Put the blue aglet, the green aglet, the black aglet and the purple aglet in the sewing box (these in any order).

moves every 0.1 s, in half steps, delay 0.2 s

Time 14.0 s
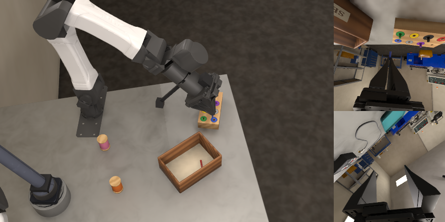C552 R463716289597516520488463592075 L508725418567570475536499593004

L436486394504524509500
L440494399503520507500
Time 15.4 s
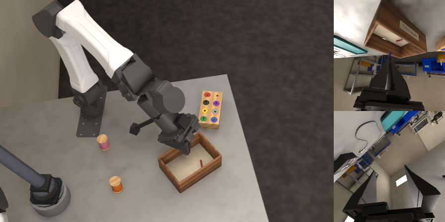C552 R463716289597516519488463592075 L492727392555576466552500585004

L501554497512500519500
L501568497513502523500
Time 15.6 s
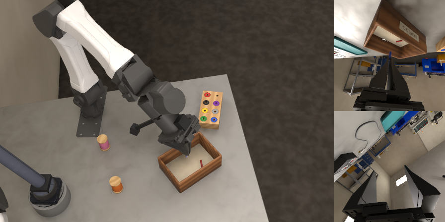C552 R463716289597516519488463592075 L492731393553579468552500585004

L501566497512502521500
L504552499509500518500
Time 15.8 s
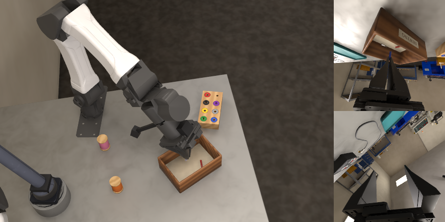C552 R463716289597516519488463592075 L491737392547583471553500585004

L504534499507500512500
L503522501503500507511
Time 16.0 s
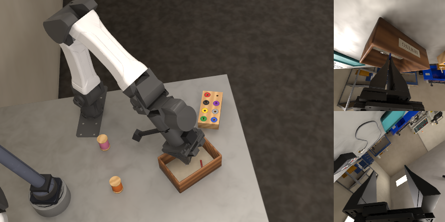C552 R463716289597516519488463592075 L491740392544586472553500585004

hold
hold
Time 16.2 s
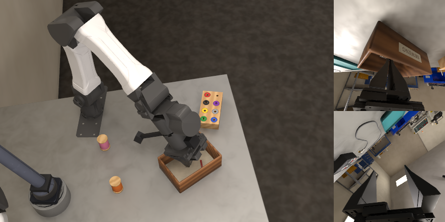C552 R463716289597516519488463592075 L492742392542587473553500585014

hold
hold
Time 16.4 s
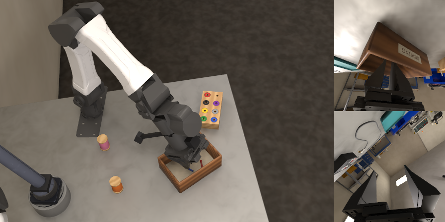C552 R463716289597516519488463592075 L492742392542587473553501585015

hold
L503480501499496498500
L507454506498494494500
L508430527496490489500
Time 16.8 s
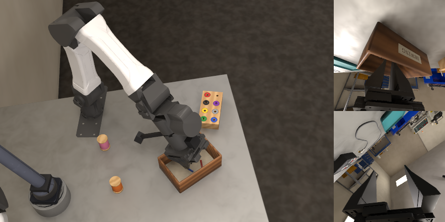C552 R463716289597516519488463592075 L492742392542587474553500585015

L513416551494488483507
L526428580489484476500
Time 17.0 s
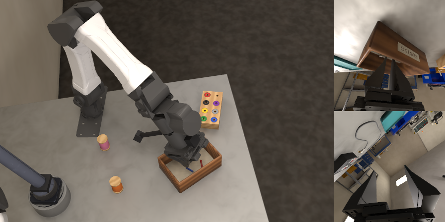C552 R463716289597516519488463592075 L492736395544586475550500586016

L536456606488484475500
L537488625490484478500
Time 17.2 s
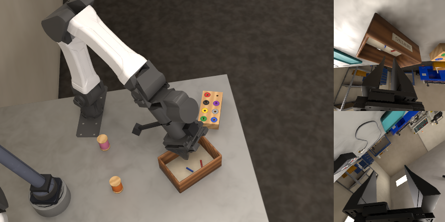C552 R463716289597516519488463592075 L495729401552581473546499589022

L536504628491484482500
L535512619491486482500
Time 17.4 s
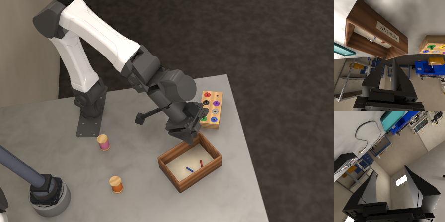C552 R463716289597516519488463592075 L498729412558577474541499591022

L532518606492488484500
L521530573
